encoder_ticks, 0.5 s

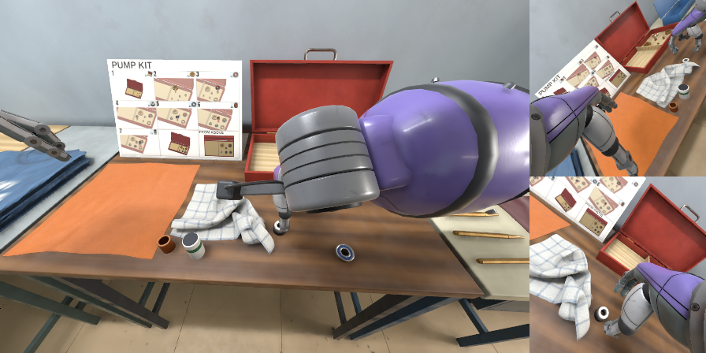R joints 130 29 -86 135 61 -101 101, 432 -21 872, 0 0 -100, 100 1 0, 56, tips 15 11 124, 24 82 125, 6 83 125, -10 41 66. L joints 141 101 -69 122 108 -84 0, 378 369 994, 0 0 -100, -91 42 0, 96, tips 15 12 123, 21 -106 124, 4 -106 125, -13 -107 122. Torso joints 264. Base. Head 3 41. Camera 212 4 1154, 75 4 -66, 5 -100 0
3530,2383,1072,3586,2738,900,3202,56,15,11,124,24,82,125,6,83,125,-10,41,66,3647,3202,1265,3435,3274,1094,2049,96,15,12,123,21,-106,124,4,-106,125,-13,-107,122,264,0,0,2048,2082,2518

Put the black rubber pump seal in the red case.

3467,2378,1015,3585,2639,922,3220,40,15,21,124,24,74,125,6,74,125,-10,41,66,3647,3202,1265,3435,3274,1094,2049,96,15,12,123,21,-106,124,4,-106,125,-13,-107,122,264,0,0,2048,2081,2518
